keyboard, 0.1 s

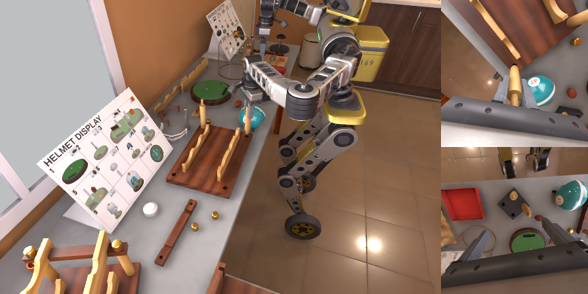R 201 534 1264, 0 100 0, -18 0 -98, 110. L 113 638 904, 0 100 -1, -33 0 94, 23. Base. Camera 785, 0 67 74, 100 0 0

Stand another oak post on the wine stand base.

L> f5 x10
